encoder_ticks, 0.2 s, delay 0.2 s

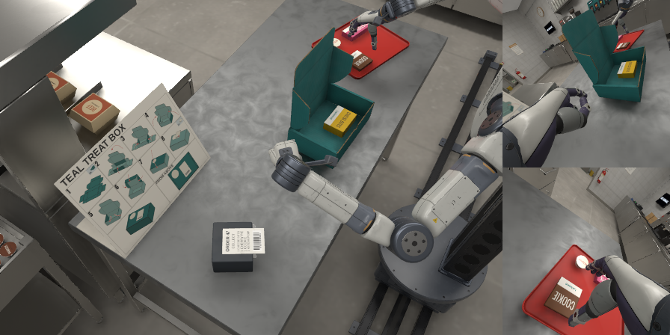R joints 78 54 -86 108 46 -75 75, 587 -248 947, -1 0 -100, 97 -25 -1, 95, tips 15 -8 124, 21 102 126, 4 102 126, -12 102 122, -28 101 104. L joints 25 58 1 84 98 -88 -44, 516 431 997, -1 -24 -97, -66 73 -17, 0, tips 33 -78 94, 29 -110 121, 6 -40 64, -10 -37 59, -22 -38 54. Torso joints 709. Base. Camera 226 1114 2010, 31 -49 -81, -85 -53 0
2934,2657,1068,3281,2571,1194,2902,95,15,-8,124,21,102,126,4,102,126,-12,102,122,-28,101,104,2332,2708,2061,3000,3158,1047,1551,0,33,-78,94,29,-110,121,6,-40,64,-10,-37,59,-22,-38,54,709,0,0,2048

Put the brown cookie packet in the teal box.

2913,2655,1063,3276,2547,1210,2917,95,15,-8,124,21,102,126,4,102,126,-12,102,122,-28,101,104,2332,2708,2060,3000,3158,1047,1551,0,33,-78,95,29,-110,121,6,-40,64,-10,-38,59,-22,-38,55,709,0,0,2048
